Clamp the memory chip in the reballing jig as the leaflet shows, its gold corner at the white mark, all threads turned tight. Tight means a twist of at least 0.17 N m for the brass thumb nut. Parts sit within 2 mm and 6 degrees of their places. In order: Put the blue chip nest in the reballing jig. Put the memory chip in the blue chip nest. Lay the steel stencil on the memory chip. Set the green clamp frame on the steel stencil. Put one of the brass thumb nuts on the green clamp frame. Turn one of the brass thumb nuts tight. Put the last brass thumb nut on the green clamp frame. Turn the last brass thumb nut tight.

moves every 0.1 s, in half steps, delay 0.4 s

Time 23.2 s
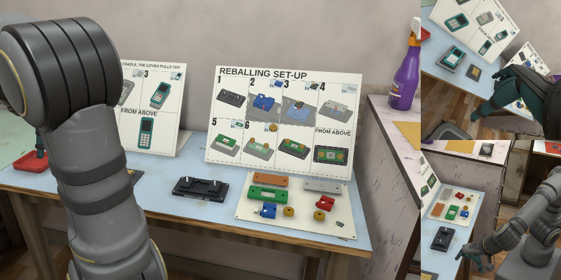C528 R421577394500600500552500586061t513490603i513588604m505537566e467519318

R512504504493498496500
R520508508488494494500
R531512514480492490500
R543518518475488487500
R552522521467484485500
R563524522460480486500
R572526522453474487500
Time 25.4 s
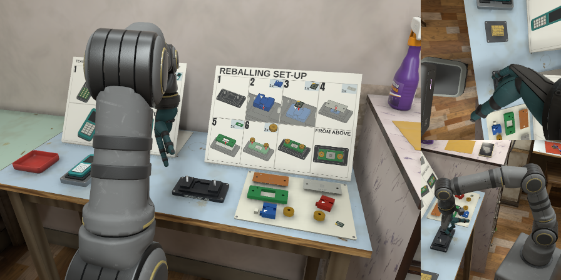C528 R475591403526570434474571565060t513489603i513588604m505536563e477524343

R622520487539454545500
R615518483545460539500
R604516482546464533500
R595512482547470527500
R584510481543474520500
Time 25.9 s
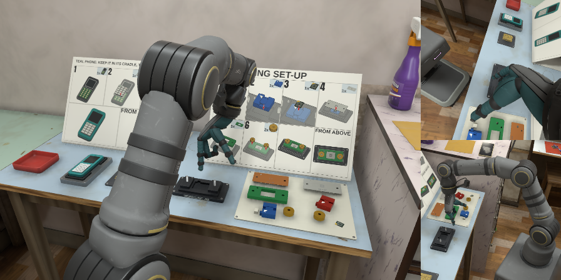C528 R505596404518585450422543546060t513489603i513588604m505536563e492529346

R573508482539480516500e535516484
R558506485533484510500
R544504489526488507500
R531502492518492505500
hold
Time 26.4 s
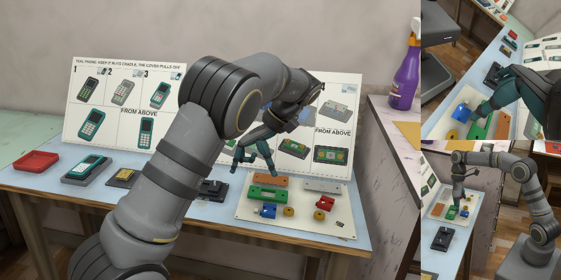C528 R525599401505598482406511532060t513489603i513588604m505536563e505534342

hold
R503500499
hold
hold
R500506500t500503501i500497501
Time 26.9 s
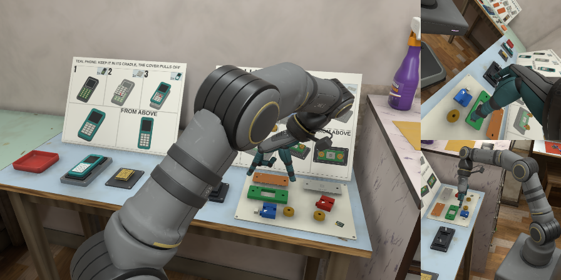C528 R533600400500600499403500525060t513489603i513588604m505536563e509536340

R500514500t500508501i500491501
R500528500t500511501i500488501
R500536500t500512501i500490500
R500546500t500511500
R500550500501500498500t500511500i500494499
R501550498t500511500i500491500
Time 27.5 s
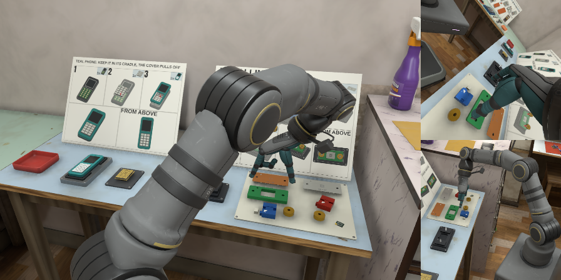C528 R534602400500600500403500525052t513494604i513581606m505536563e509536340

R501544498t500507500i500492500m500500499
R501534498t500499500i500499500m500501500
R502524501t500502500i500498500
R500514500t501510499i501487498m500500499
Rt500501500i500498500m500499500
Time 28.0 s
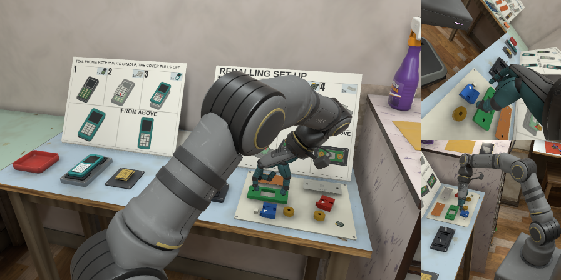C528 R534611400500600500403500525029t513511605i513568606m505536563e511538341

Rt499500500
Rt499497500m500500501
hold
hold
hold
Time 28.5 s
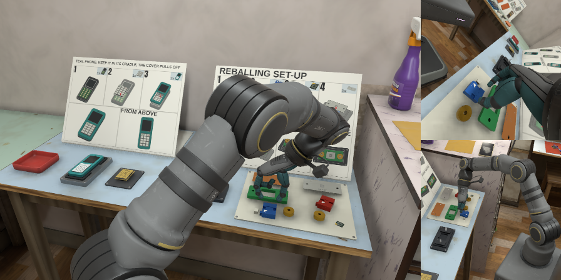C528 R534615399500600500403500525020t513516605i513561605m505536562e512540342

R501508498
R502518496
R501524494499500502500
R501526494
R502524496
R501522498
R502516501
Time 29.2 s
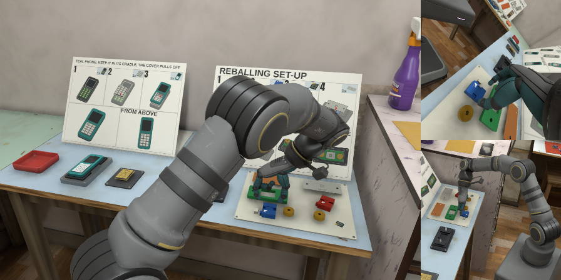C528 R534616399501600500403500525024t513514605i513565606m505536563e512540342

R500508500
hold
hold
hold
Rt500506500i500494500
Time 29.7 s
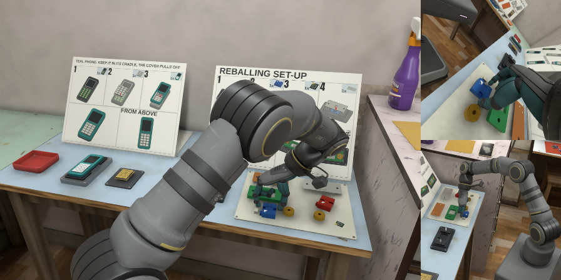C528 R534621399500600500403500525024t513514605i513565606m505536563e514541342

hold
Rt500506500i500494500
Rt500502500i500494500
Rt500504499i500495499m500500499
Rt501508498i501491498m500500498
Rt501512497i501489497m500500497
hold
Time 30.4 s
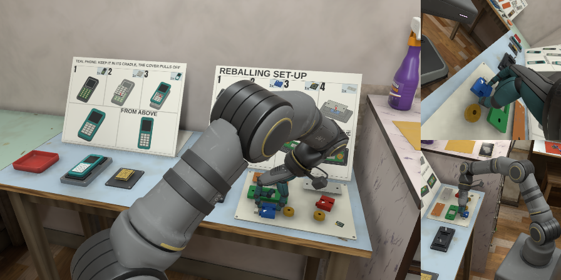C528 R534621399500600500403500525018t513518605i513560606m505536563e514542342

R500494500t501512497i501488497m500500497
R500482500m500500497
R496472503500502500500
R490466506500510500500m500500497
R475460514500524500500
R457454523502544501500
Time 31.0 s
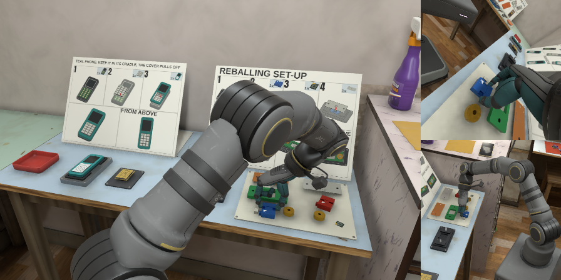C528 R534621399500600500403500525016t513519604i512559606m505537559e514542342

R437446535502562501500t500512498m500500498
R418442545502578501500
R403442551504586502500
R394446555504592502500m500501498
R393460557504594502500
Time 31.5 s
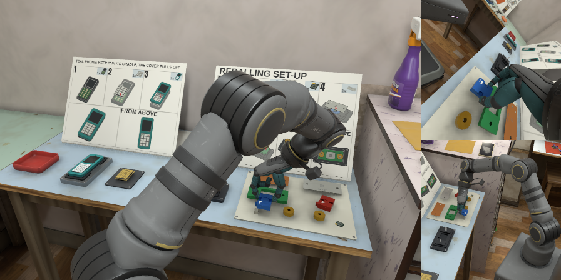C528 R531615400500600500406500535016t513519604i512558605m505537556e510537340

R393476557504594502500
R403500551504594505500
R420524542504594505500
R440546532503588504500
R460562520504580502500
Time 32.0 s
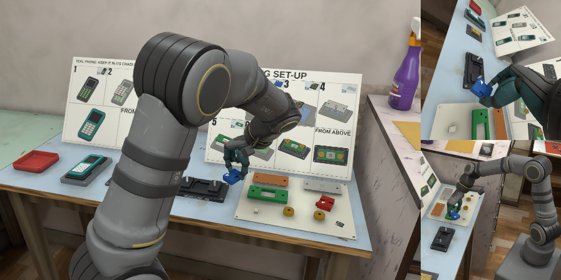C528 R512604411500600502441499581016t512519604i512558605m505537553e491524332

R475564514504566502500
R486556509504550502500
R495540506504532502500
hold
hold
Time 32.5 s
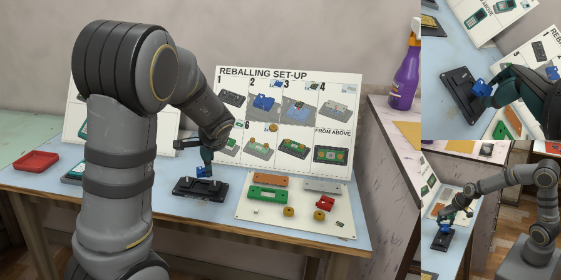C528 R497608418500600503496497600017t512519604i512558605m505538553e479520329

hold
hold
R500500500
hold
hold
